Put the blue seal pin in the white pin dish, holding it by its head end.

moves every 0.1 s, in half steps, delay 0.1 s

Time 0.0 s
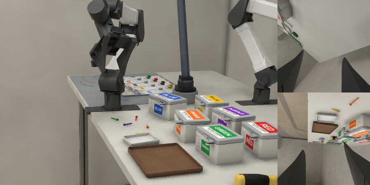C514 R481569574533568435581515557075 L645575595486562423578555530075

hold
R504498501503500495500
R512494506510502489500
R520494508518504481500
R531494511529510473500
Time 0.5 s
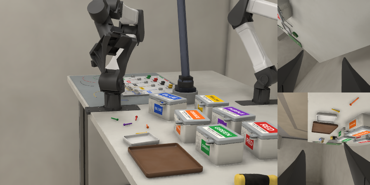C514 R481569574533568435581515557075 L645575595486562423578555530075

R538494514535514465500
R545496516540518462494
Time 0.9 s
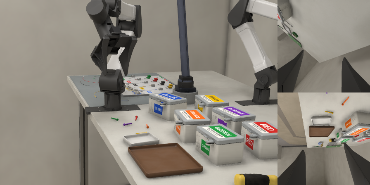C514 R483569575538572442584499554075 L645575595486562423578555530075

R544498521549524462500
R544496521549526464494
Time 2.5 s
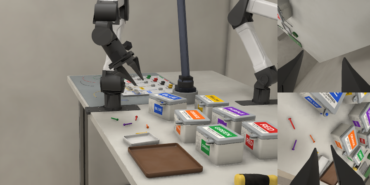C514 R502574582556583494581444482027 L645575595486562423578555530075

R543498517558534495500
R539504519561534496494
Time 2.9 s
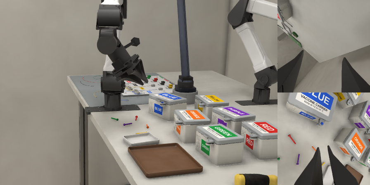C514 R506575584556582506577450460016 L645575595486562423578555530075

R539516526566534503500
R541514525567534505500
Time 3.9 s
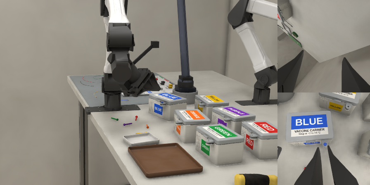C514 R516580588555575537562493422016 L645575595486562423578555530075

R520514497508510500500
hold
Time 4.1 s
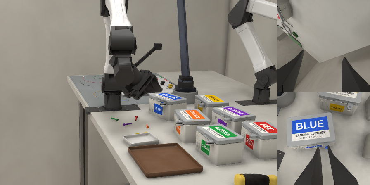C514 R518582589554574540559500420016 L645575595486562423578555530075

hold
hold
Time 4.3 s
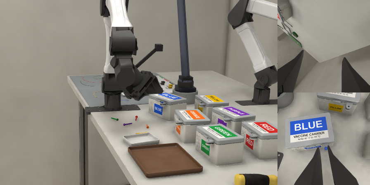C514 R519583589554574540558501419016 L645575595486562423578555530075

R508504500
R509510502508504498500
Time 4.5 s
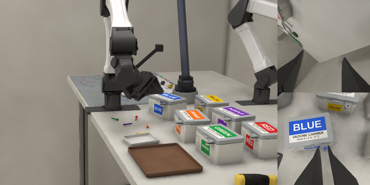C514 R519583589554574539558501418016 L645575595486562423578555530075

R513518503510504500500
R516528507515504503500
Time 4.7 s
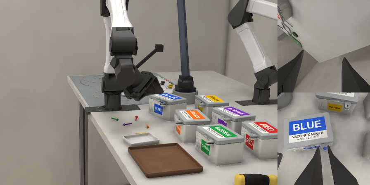C514 R519583588554574539557501418016 L645575595486562423578555530075

R520538506519506504500
R520538506517506504500
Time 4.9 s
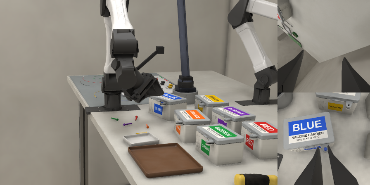C514 R519585589554574541558504418016 L645575595486562423578555530075

R517536504
R515526503508506500500
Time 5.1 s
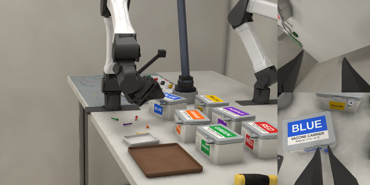C514 R520587590552573544557509418016 L645575595486562423578555530075

R513520501
hold
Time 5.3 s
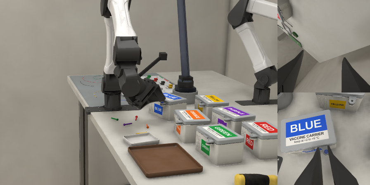C514 R521589590552573545557510418016 L645575595486562423578555530075

hold
hold
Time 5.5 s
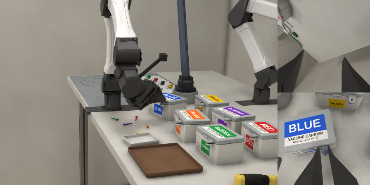C514 R521590590552573544556510418016 L645575595486562423578555530075

hold
hold
hold
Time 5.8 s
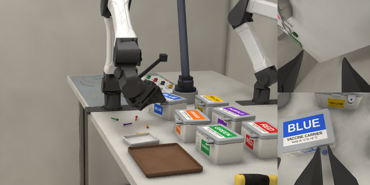C514 R521590590552573544556509418016 L645575595486562423578555530075

R507504504505504497497
R507506504506504499496
R507508504
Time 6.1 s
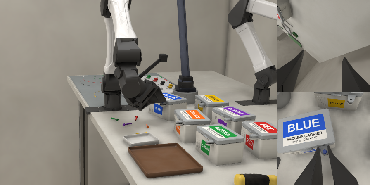C514 R521590590552573544556509418013 L645575595486562423578555530075

hold
hold
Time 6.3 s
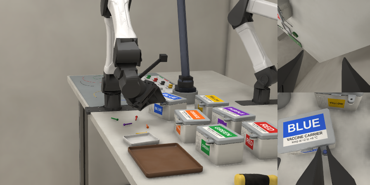C514 R521590590553573544556510418012 L645575595486562423578555530075

hold
hold
R507506504503502497497
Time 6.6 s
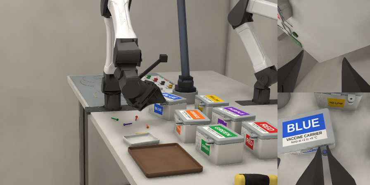C514 R521591590553573544556510417012 L645575595486562423578555530075

hold
R507504504505502497497
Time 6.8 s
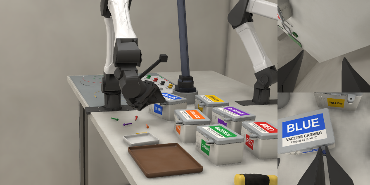C514 R521591590553573544556509417008 L645575595486562423578555530075

hold
hold
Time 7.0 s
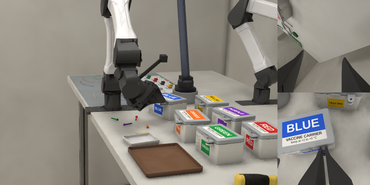C514 R521591590553573544556509417007 L645575595486562423578555530075

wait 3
R506486501501502498500
R507468496500502498500
R507450494497502497500
R507430494
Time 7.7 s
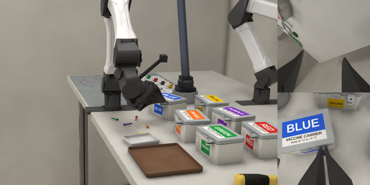C514 R521591590553573544556509417007 L645575595486562423578555530075

R507418496
R503416497498500499500
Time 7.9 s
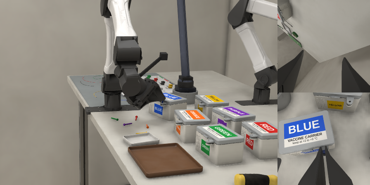C514 R521588589553573543556509417007 L645575595486562423578555530075

R492432483490494502500
R478452468479484507500
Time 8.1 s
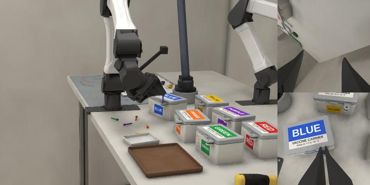C514 R521583588553573542556507417006 L645575595486562423578555530075

R472474451465478510500
R467494438456472512500
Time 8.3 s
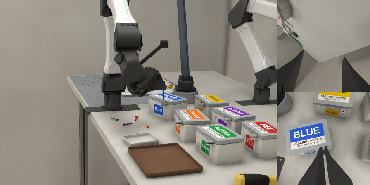C514 R522578586553574540556504417006 L645575595486562423578555530075

R463510431450470516500
R464520426449470518500
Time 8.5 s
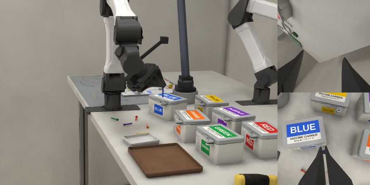C514 R520576582551579535560497420006 L645575595486562423578555530075

R465526422445468519500
R466526418441466520500
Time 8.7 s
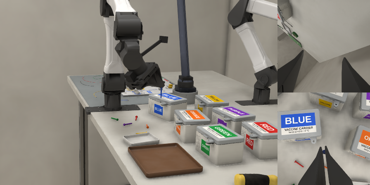C514 R518576579546583530565491424007 L645575595486562423578555530075

R468522415439468520500
R468520417437468521500
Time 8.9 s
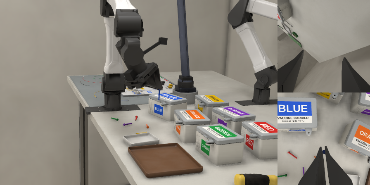C514 R517578574542588523570485430007 L645575595486562423578555530075

R465528420440468522500
R461536423440468524500
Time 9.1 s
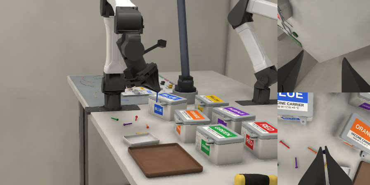C514 R515579570537592514574480436007 L645575595486562423578555530075

R463538420438470527500
R464536416437470527500
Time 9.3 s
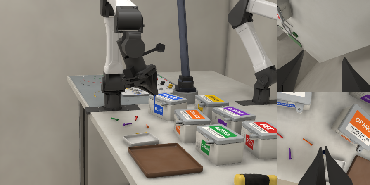C514 R513581565532594506579477443007 L645575595486562423578555530075

R464536416437474529500
R465534414437474529500
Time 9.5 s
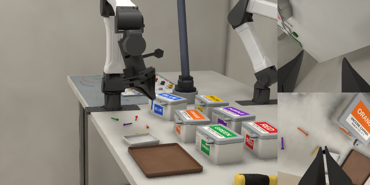C514 R511583562529596499582475449007 L645575595486562423578555530075

R466534409435478530500
R468534407436478532500
